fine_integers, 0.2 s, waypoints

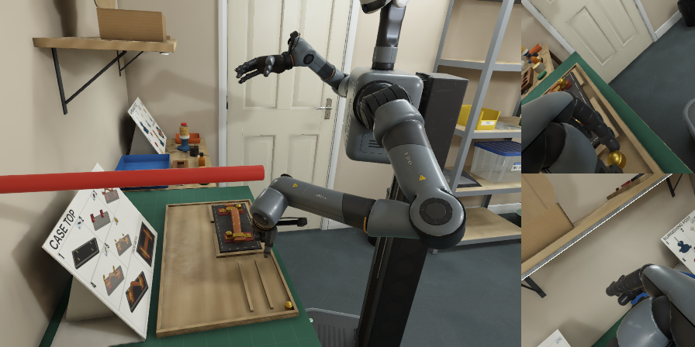R 461 -118 1329, 35 85 -40, 91 -40 -5, 96, tips 17 -13 122, 29 106 123, 6 107 125, -18 107 121. L 322 256 876, 0 0 -100, -28 96 0, 5, tips 16 -30 123, 25 -59 124, 6 -44 66, -13 -42 58. Base. Camera 218 1036 1440, 15 -91 -38, -98 -19 5
46123,-11806,132940,-18636,-11704,-11782,9600,1684,-1269,12194,2906,10595,12350,560,10699,12462,-1797,10678,12108,32218,25605,87557,4382,-31063,41,459,1552,-3040,12314,2460,-5913,12438,560,-4385,6557,-1342,-4157,5771,0,0,0

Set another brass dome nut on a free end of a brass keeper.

46107,-11841,132945,-18637,-11703,-11785,9600,1682,-1267,12195,2905,10593,12351,560,10697,12462,-1797,10676,12109,40732,16109,92790,9743,-29834,-112,0,1769,-3928,12112,2378,-5112,12174,560,-4485,6357,-1329,-4175,5731,-1,4,-6
